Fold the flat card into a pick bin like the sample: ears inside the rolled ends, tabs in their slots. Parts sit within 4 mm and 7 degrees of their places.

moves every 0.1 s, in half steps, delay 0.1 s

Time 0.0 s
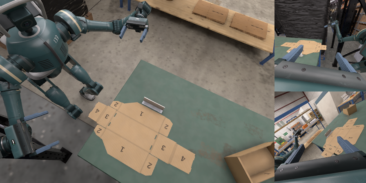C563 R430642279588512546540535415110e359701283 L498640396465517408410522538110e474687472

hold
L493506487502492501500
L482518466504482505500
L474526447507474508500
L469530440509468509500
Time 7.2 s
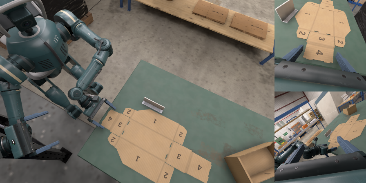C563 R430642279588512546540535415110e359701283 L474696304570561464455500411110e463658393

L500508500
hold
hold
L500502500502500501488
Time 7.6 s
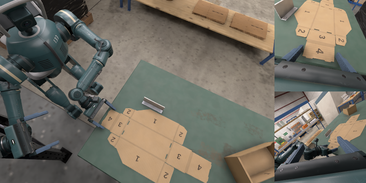C563 R429642279588512546540535415110e359701283 L473697304570561464455500411110e463658393

hold
L502502501
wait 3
L502498501
L502492501
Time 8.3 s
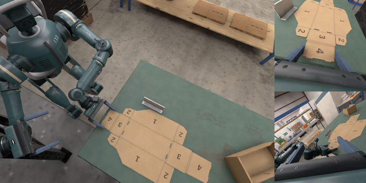C563 R429642279588512546540535415110e359701283 L473697304570562464455500411103e463658393

L502486501
hold
L500496500
hold
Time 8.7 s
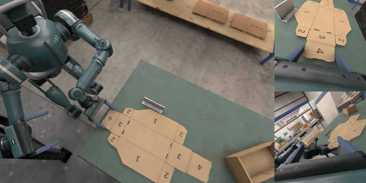C563 R430642279588512546540535415110e359701283 L474696304570562464455500411103e463657393

hold
L490500519500512500500
L481500540500524500500
L482498551500530500500
L481500556500534500500
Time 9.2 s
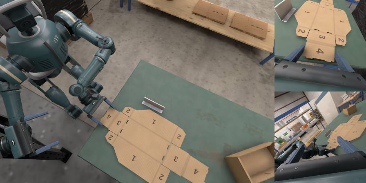C563 R430642279588512546540535415110e359701283 L471696310565562456444500417103e470656402

L489500555500536500500
L496502554502536501500e539492589
L502502551502534501500
L506502548503534499500
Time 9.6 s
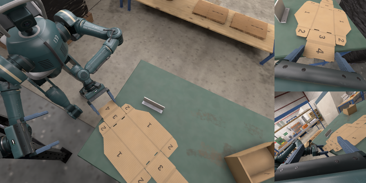C563 R430642279588512546540535415110e359701283 L469695322550562439423500436103e479655422

L512502545501534498500
L519502542500534500500
L525502538502534501500
L529502534502534501500
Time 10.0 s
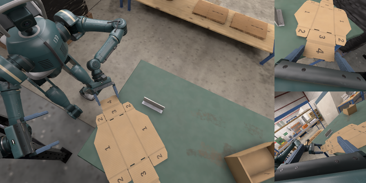C563 R429642279588512546540535415110e359701283 L472696331532562428409500459102e483656442

L536500531501534498500
L539500528501534498500e493482555
L541500524501534498500
L544500519501532498500
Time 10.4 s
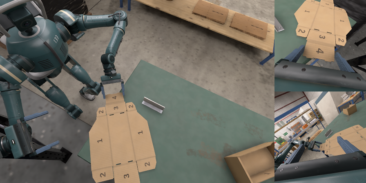C563 R430642279588512546540535415110e359701283 L480696338511562422401500485102e482653455

L549500515501530498500
L551500511501532498500
L548500508500530500500
L543502505500528500500
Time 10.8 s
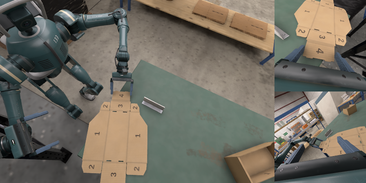C563 R429642279588512546540535415110e359701283 L491695341492562422401500510102e482659457

L540502501501526498500
L537500499501522498500
L533502497500518500500
L526506498498514499500
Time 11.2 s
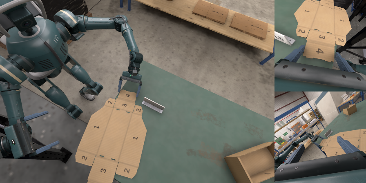C563 R430642279588512546540535415110e359701283 L500696341476562425405500530102e483664450

L516508500498510499500
L506506501500506500510
L500500500
L500494500
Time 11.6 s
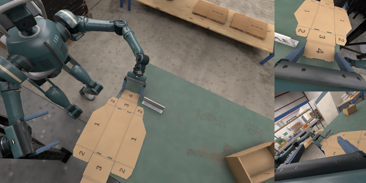C563 R429642279588512546540535415110e359701283 L502697341472561426406500535110e483666448

L500480500
L500468500
L500474500
hold
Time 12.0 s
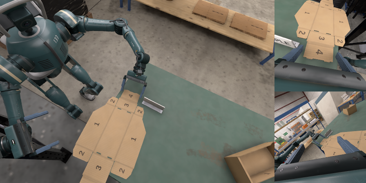C563 R429642279588512546540535415110e359701283 L502692341472561426406500535110e483663448

L500500500
hold
hold
R500496500 L500496500
R500488500e500488500 L500488500e500486500
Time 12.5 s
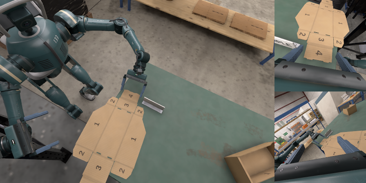C563 R430642279588512546540535415110e359701283 L502691341472561426406500535110e483663448

R500476500e500476500 L500476500e500474500
R500466500e500466500 L500466500e500464500
R500460500e501460498 L500458500e500460500
R500450500e502452496 L500448500e500456500
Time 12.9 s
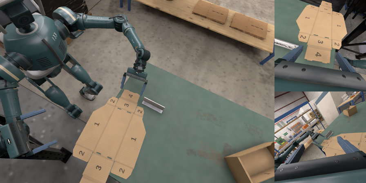C563 R430635279588512546540535415110e359694283 L502684341472561426406500535110e483656448

R500450500e501452498 L500450500e500456500
R500456500e500456500 L500456500e500456500
R500460500e500460500 L500462500e500458500
R500460500e500460500 L500460500e500460500
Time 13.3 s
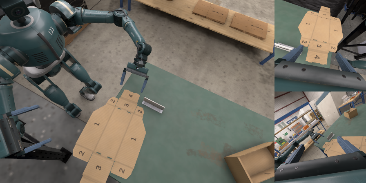C563 R430625279588512546540535415110e360684282 L502673341472561426406500535110e483646447

R500458500e500458500 L500458500e500460500
R500462500e499460502 L500462500e500460500
R500462500e499460502 L500462500e500458500
R500458500e500458500 L500458500e500456500
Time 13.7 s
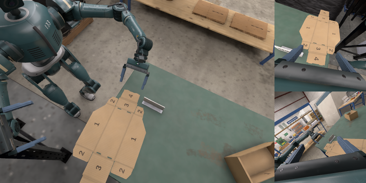C563 R430616279588512546540535415110e359675282 L502665341472561426406500535110e483637447

R500456500e501458498 L500456500e500458500
R500460500e500460500 L500460500e500462500
R500462500e499460502 L500460500e500460500
R500458500e500458500 L500458500e500456500
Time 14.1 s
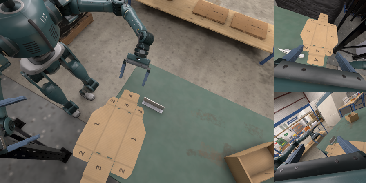C563 R430606279588512546540535415110e359666282 L502655341472561426406500535110e483628447

R500458500e500460500 L500458500e500458500
R500458500e500460500 L500460500e500460500
R500460500e500460500 L500462500e500460500
R500462500e500462500 L500462500e500462500
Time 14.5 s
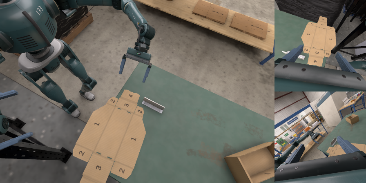C563 R430597279588512546540535415110e360656282 L502646341472561426406500535110e483619447

R500464500e500462500 L500460500e500462500
R500464500e499464502 L500464500e500462500
R500472500e497468505 L500472500e500466500
R500482500e497480505 L500482500e500476500
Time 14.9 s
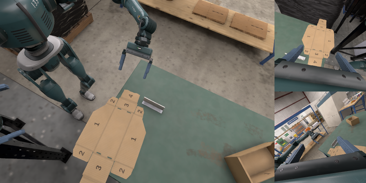C563 R429590279588512546540535415110e359649283 L502638341472561426406500535110e483611447

R500492500
hold
hold
hold
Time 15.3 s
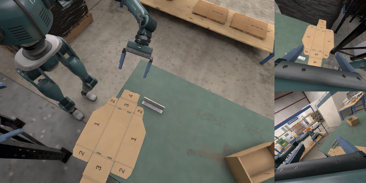C563 R430589279588512546540535415110e359648283 L502638341472561426406500535110e483609448

hold
hold
B506499503
B518497507
B532495513
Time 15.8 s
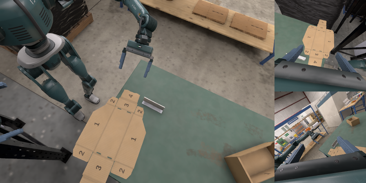C563 R432588278587512547541535415110e363648281 L504637340473561426406500534110e485609447

B544494518
B552493522
B558492524
B560492525
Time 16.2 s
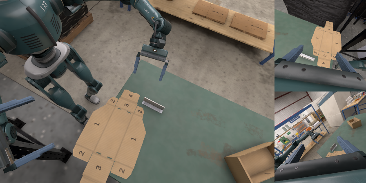C563 R458589268584512552546535418110e387648267 L526637335478561424404500528110e499609440

B559492524
B555493523
B547494520
B537495516
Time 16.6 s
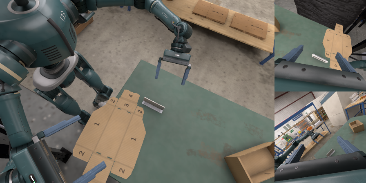C563 R487589259580512558552535422110e416648253 L549638330483562423402500522110e515609434

B525496510
B512498505
hold
hold
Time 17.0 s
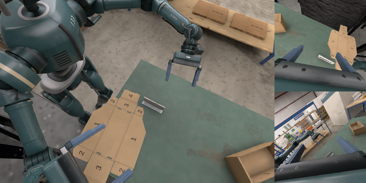C563 R494589257579512560553535423110e424648249 L556638330484561423402500520110e519609432

hold
hold
hold
hold
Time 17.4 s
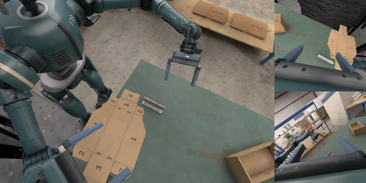C563 R494589257579512560553535423110e424648250 L555638330484561423402500520110e519609432

R486532513492494498500 L483514484503502504500
R475568525482488495500 L471528466503504506500
R468590530477484492500 L459538453505504507500
R463596535475484491500e462560537 L456540451507504508500
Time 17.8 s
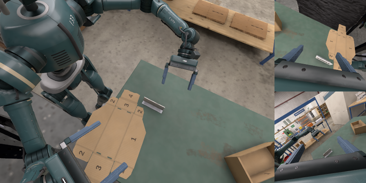C563 R489601262575516564560525424110e418656253 L550643324480563425402496522110e520611428

R461600538474482493500e462560541 L456542451507506508500
R462600537474482493496e453552536 L457542452506506510500
R463600535474482493500e429542526 L456542451506506510500
R461598534474482493500e427536527 L454540450507506508500
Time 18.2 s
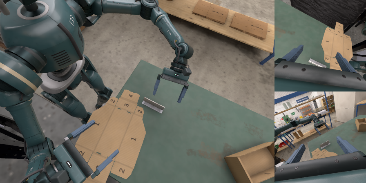C563 R481623270568525570570506429106e407668261 L540652313472565429404487526110e521614418

R461600534474482493500e424528527 L456540451507504508500
R462602537474482493500e421522528 L456542451506504510500
R462600537474482493500 L456542451506506510500
R464598533474482493494 L456540451507506508500
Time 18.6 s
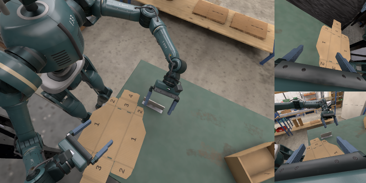C563 R472645278560535572579489440106e391674269 L530661302465566434407479529110e520618407

R462600532474482493500e429508530 L456542451507504508500
R461600534474482493500e426500528 L456540451505504507500
R462600532474482493500 L456538451504506509500
R465598531476484494500 L457540452506506510500
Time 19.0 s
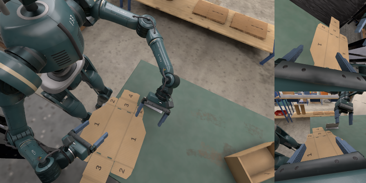C563 R464667285552546572585474455100e376675277 L520670292458566438409471531110e516623394

R466592529476484494500 L460538456507504508500
R471576525480486494500 L465530463506504506500
R484542514488492498500 L482516479
R495514504 L494506494
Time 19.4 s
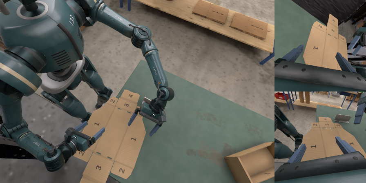C563 R458683291547554570588466467100e368676284 L513677284453567443412466533110e511626384

hold
hold
R497516501499500497500
R497534501498500495500
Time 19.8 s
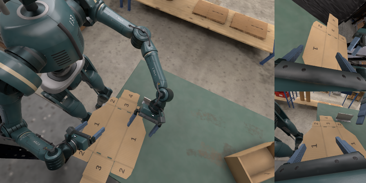C563 R458685291547554570588465468100e368676285 L513677284453567442412466533110e511626384

R496538503e494506524
R497536501499500497500
R497530501
R498522499
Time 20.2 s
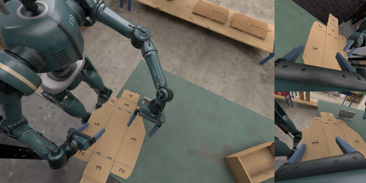C563 R457692291549553569587463468100e366677289 L513677284453567442412466533110e511626384

R500516500
R500514500
hold
hold
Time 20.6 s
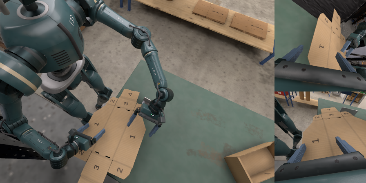C563 R457695291548553570587463468100e366677290 L513677284453567442412466533110e511626384

hold
hold
L486516501502500508500
L472532505505498516500
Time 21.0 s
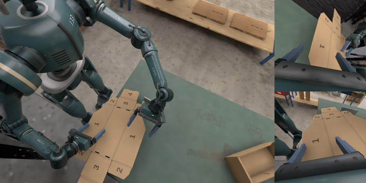C563 R457695291548553570587463468100e366677290 L512678284451566443413464532110e511627384

R501504498501500503500 L467530507504498514500
R503504499502500505500 L470518509502500505500
R503508499506500514500 L480508508
R505512498509500525500 L489504503
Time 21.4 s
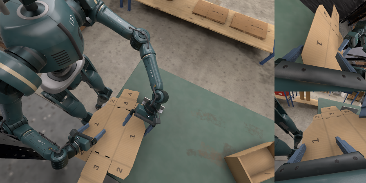C563 R457696291545554571589469467100e368677288 L506682286448564444415458531110e511631386

R506510497512498529500
R506508497513498530500
R505508498514500533500
R505510498514500533500 L498496499
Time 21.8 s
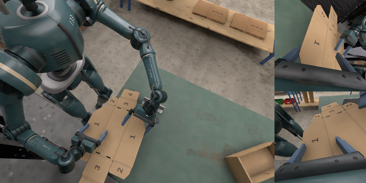C563 R459697290531555578594496466100e374676280 L505683286448564444415458531110e511631386

R503512499510500524500e517492473 L492480502
R500516500504502518500e504490475 L483464507
R498520499501502514500e501494485 L467456512
L453456516
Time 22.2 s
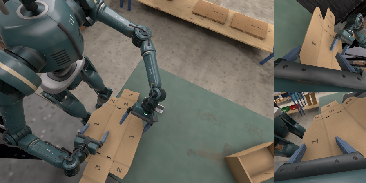C563 R460696290527553580594503466100e376675276 L501676288448564444415458531110e514627390

L442466519e519464537
R497518501 L433478523
L430494524
L430508524
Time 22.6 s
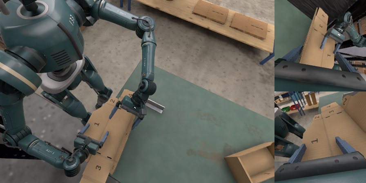C563 R460697290527553580594503466100e376675276 L487671293449564444414459531110e517621397

L439520522
L449526518501502503488
L468524510
L486520504502500501484
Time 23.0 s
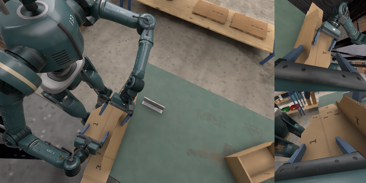C563 R460697290527554580594504466100e376675276 L477676296448564443415458531095e518621399

L497512501
L503510499502502501496
L504508497
L504506497501500503495
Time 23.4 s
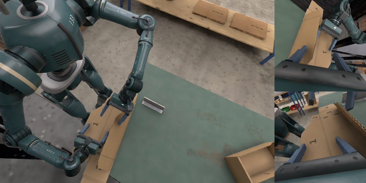C563 R460697290527554580594504466100e376675276 L477677296448564444415458531086e517622398

L504504497
L505504498500500500495
L506504497
L505506496502500501495
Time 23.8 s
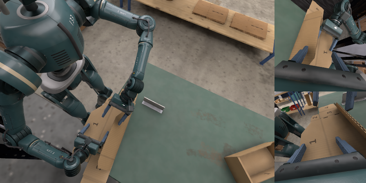C563 R460697290527554580594504466100e376675276 L478677296448564443415459531080e517623399

L504504497
L506502497500500500495
L525494495498500495500
L548486491498500487500
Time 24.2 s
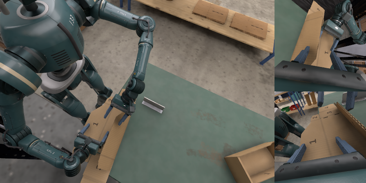C563 R460697290527554580594504466100e376675276 L481677295449565443414460531070e517623398

L576490486497502480500
L592500481496502473500
L594508480496502473500
L580510482499502477500
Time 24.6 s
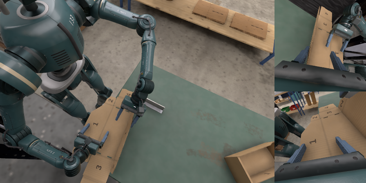C563 R460697290527554580594504466100e376675276 L499677292460571442409477534070e517621396

L549510490499500486500
hold
hold
hold
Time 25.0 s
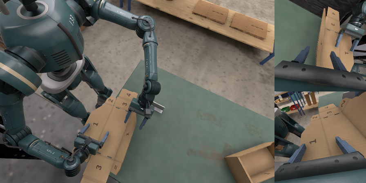C563 R460697290527554580594504466100e376675276 L505678291465573441407483534070e517621395

hold
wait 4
L484506514504500493496
L468514530507498483481
L461524538510496478500e508438511
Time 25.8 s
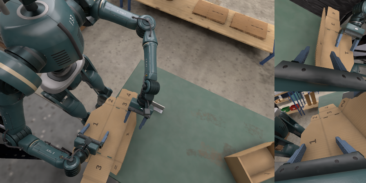C563 R460697290527554580594504466100e376675276 L502679293468575442407486533065e518617397

L464536542510496478486e504436497
L474558540508498477500e497454485
R495512502 L486576535507500479500e493476476
R492504502499498502500e495500502 L495572522506500485500
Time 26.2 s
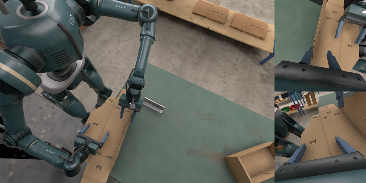C563 R460697290527554580594504466100e376675275 L496688302484583446405501531047e517607394

R487494502496498495510 L499550511504500493500
R482478504492496482500 L501528503
R474466506488494471500 L499514502
R468476508487496468500
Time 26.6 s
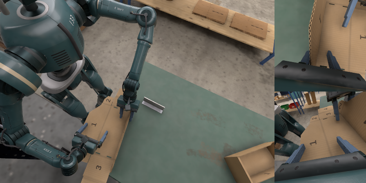C563 R456694291531555578594492468110e370673278 L496697304488584447405505531046e517608392

R466494509487500468500
R471516507486500467500
R484534505487500470500
R505534498492500477500
